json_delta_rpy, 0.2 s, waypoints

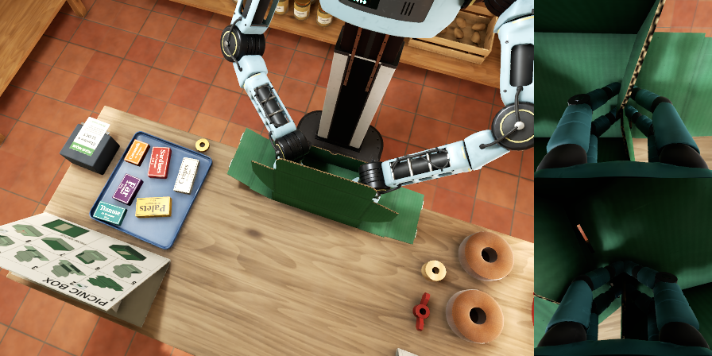R 424 -101 877, 6 -1 -100, 34 94 1, 0, tips 18 -4 129, 19 6 129, -19 6 130, -19 -7 130. L 405 115 880, -10 1 -100, -1 100 1, 0, tips 18 4 131, 19 -9 131, -19 -5 128, -19 8 131. Base. Camera 797 9 1960, -31 -15 -94, -35 94 -3

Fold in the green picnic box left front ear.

{"right": {"position": {"x": 2.0, "y": 0.2, "z": -1.1}, "rotation": {"roll": -0.1, "pitch": -0.1, "yaw": 0.0}, "grip": 0.06, "thumb": {"thumb_x": 0.0, "thumb_y": -9.6, "thumb_z": 2.0}, "index": {"index_x": 0.0, "index_y": 6.5, "index_z": 2.0}, "middle": {"middle_x": 0.0, "middle_y": 6.6, "middle_z": 1.0}, "ring": {"ring_x": 0.0, "ring_y": -6.1, "ring_z": 1.0}}, "left": {"position": {"x": 2.0, "y": -1.1, "z": -10.5}, "rotation": {"roll": -0.3, "pitch": 0.7, "yaw": -0.1}, "thumb": {"thumb_x": 0.5, "thumb_y": -14.5, "thumb_z": -7.6}, "index": {"index_x": 0.0, "index_y": 21.9, "index_z": -12.3}, "middle": {"middle_x": 0.0, "middle_y": 18.1, "middle_z": -9.5}, "ring": {"ring_x": 0.0, "ring_y": -23.9, "ring_z": -12.4}}}
